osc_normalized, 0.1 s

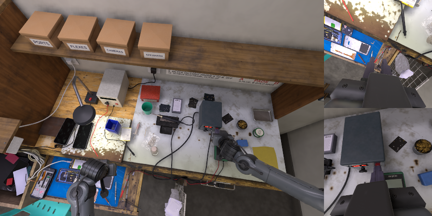R 422 -343 879, 63 -11 -77, -17 -99 0, 0. L 268 240 925, 0 0 -100, 0 -100 0, 22. Base. Head -6 66. Camera 219 -6 1748, 40 -4 -91, -10 -99 0

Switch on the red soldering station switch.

[0.000, 0.000, 0.000, 0.000, 0.000, 0.000, 1.00, 0.000, 0.000, 0.000, 0.000, 0.000, 0.000, 0.52, 0.000, 0.000, 0.000, 0.000, 0.000]
